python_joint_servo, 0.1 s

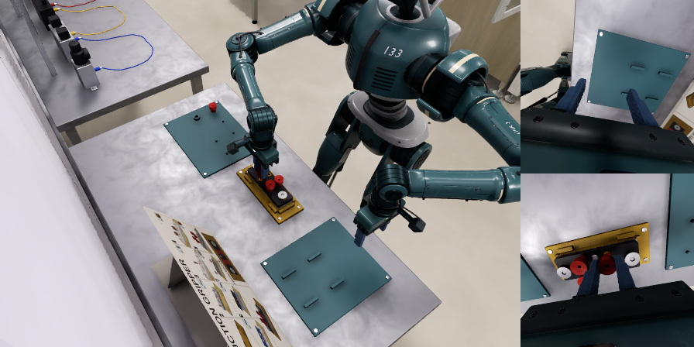R joints 77 19 -86 88 -102 89 -110, 467 -35 94, 0 0 -100, -2 -100 0, 26. L joints 107 72 -110 115 -87 84 -49, 397 333 167, 0 0 -100, 100 -2 0, 69. Torso joints 452. Base. Camera 911 584 1035, -36 -51 -78, -81 58 0
right.servo_j([1.344, 0.323, -1.507, 1.537, -1.784, 1.554, -1.915])
right.gripper.move(0.026)
left.servo_j([1.865, 1.250, -1.920, 2.001, -1.515, 1.474, -0.856])
left.gripper.move(0.069)
torso.move(0.452)
base.move(0.000, 0.000, 0.000)

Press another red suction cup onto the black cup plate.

right.servo_j([1.335, 0.322, -1.513, 1.531, -1.792, 1.544, -1.917])
right.gripper.move(0.015)
